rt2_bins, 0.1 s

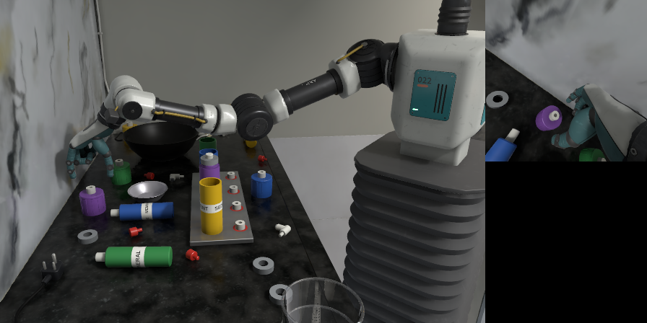R 581 -637 103, 0 -1 -100, 72 -69 0, 51, tips 15 1 124, 14 91 126, 6 44 74, -10 40 66, -22 39 60. Base. Camera 1044 241 503, -71 -59 -37, -64 77 0

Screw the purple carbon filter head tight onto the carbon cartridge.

0 130 129 121 128 128 128 128 128 131 128 129 126 128 128 128 128 128 128 128 128 128 128 128 128 128
